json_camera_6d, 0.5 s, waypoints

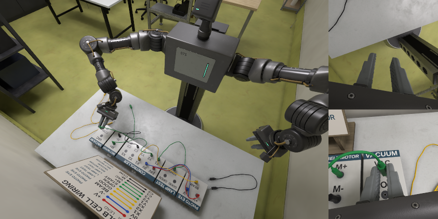R -382 102 893, -46 88 15, -88 -47 8, 13. L 386 147 644, -12 29 95, -50 -85 19, 26. Base. Camera 946, 3 -53 -84
{"right": {"position": [-0.382, 0.102, 0.893], "rotation": [-0.139, 0.094, -0.986, -0.877, -0.473, 0.079], "gripper": 0.013}, "left": {"position": [0.386, 0.147, 0.644], "rotation": [-0.857, 0.451, -0.248, -0.500, -0.845, 0.190], "gripper": 0.026}, "base": [0.000, 0.000, 0.000]}

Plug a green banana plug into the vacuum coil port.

{"right": {"position": [-0.398, 0.133, 0.904], "rotation": [-0.258, -0.033, -0.966, -0.865, -0.438, 0.246], "gripper": 0.000}, "left": {"position": [0.385, 0.147, 0.644], "rotation": [-0.857, 0.451, -0.248, -0.500, -0.845, 0.190], "gripper": 0.026}, "base": [0.000, 0.000, 0.000]}
